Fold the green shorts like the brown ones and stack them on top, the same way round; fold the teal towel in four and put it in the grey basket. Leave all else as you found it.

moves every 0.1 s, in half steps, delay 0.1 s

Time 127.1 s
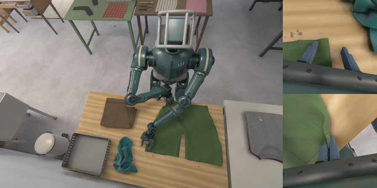C563 R527804369507598481438519576003e455732353 L473807278469577443414503551059e550739346

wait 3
L501506501503500500493
hold
hold
L500506503
L500506503503500500493
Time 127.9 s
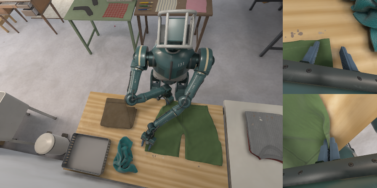C563 R527804369507598481438519576003e455732353 L473807278469577444414503551052e550739346

hold
L499506504501500501500
hold
L499506501501500501492
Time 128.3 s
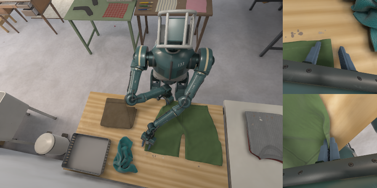C563 R527804369507598481438519576003e455732353 L473807278469577444414503551046e550739345

hold
L499506504503500500500
hold
L499506501503500500492
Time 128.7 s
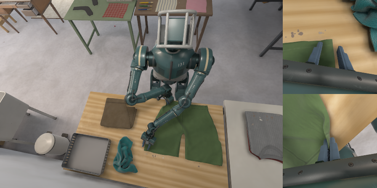C563 R527804369507598481438519576003e455732353 L473807278469577444414503551038e550739345

hold
hold
hold
L499506501501500501493
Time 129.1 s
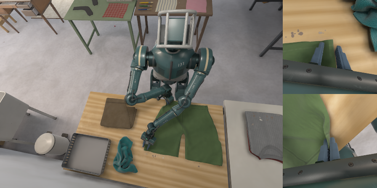C563 R527804369507598481438519576003e455732353 L473807278470577444414503551030e550738346

hold
L500506503501500501497
hold
L501506501501500499494
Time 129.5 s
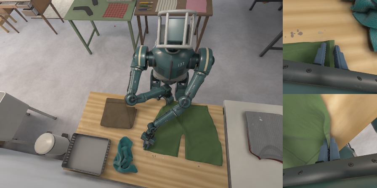C563 R527804369507598481438519576003e455732353 L473807278469577444414503551021e550739345

hold
hold
hold
L500506500501500501494
hold
